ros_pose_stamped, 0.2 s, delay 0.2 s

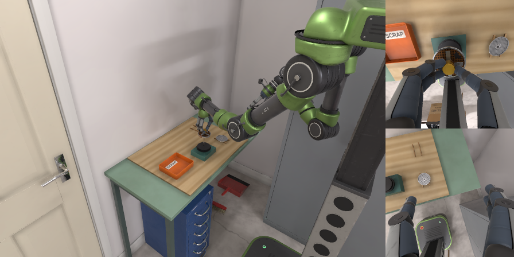R 443 -341 1135, 50 -17 -85, -20 -98 8, 126, tips 0 -75 146, 12 74 147, -12 74 147. L 607 -47 1031, -1 1 -100, -20 -98 -1, 16, tips 0 17 144, 12 -16 147, -12 -15 146. Base. Camera -57 962 1795, 50 -68 -53, -80 -60 2
right_pose: {position: {x: 0.4427, y: -0.3414, z: 1.1345}, orientation: {x: 0.957, y: -0.085, z: 0.268, w: 0.066}}
right_gripper: {position: 0.1261}
right_thumb: {thumb_x: 0.0000, thumb_y: -0.0749, thumb_z: 0.1456}
right_index: {index_x: 0.0115, index_y: 0.0737, index_z: 0.1467}
right_middle: {middle_x: -0.0115, middle_y: 0.0737, middle_z: 0.1467}
left_pose: {position: {x: 0.6074, y: -0.0473, z: 1.0310}, orientation: {x: -0.995, y: 0.102, z: 0.003, w: 0.003}}
left_gripper: {position: 0.0156}
left_thumb: {thumb_x: 0.0000, thumb_y: 0.0169, thumb_z: 0.1444}
left_index: {index_x: 0.0115, index_y: -0.0162, index_z: 0.1465}
left_middle: {middle_x: -0.0115, middle_y: -0.0155, middle_z: 0.1462}
base: {forward: 0.0000, left: 0.0000, turn_left: 0.000}

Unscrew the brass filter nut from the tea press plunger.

right_pose: {position: {x: 0.4428, y: -0.3416, z: 1.1344}, orientation: {x: 0.957, y: -0.085, z: 0.268, w: 0.067}}
right_thumb: {thumb_x: 0.0000, thumb_y: -0.0748, thumb_z: 0.1456}
right_index: {index_x: 0.0115, index_y: 0.0736, index_z: 0.1468}
right_middle: {middle_x: -0.0115, middle_y: 0.0736, middle_z: 0.1468}
left_pose: {position: {x: 0.6086, y: -0.0470, z: 1.0311}, orientation: {x: -0.922, y: -0.386, z: 0.002, w: 0.000}}
left_gripper: {position: 0.0007}
left_thumb: {thumb_x: 0.0000, thumb_y: 0.0059, thumb_z: 0.1400}
left_index: {index_x: 0.0115, index_y: -0.0058, index_z: 0.1430}
left_middle: {middle_x: -0.0115, middle_y: -0.0064, middle_z: 0.1430}
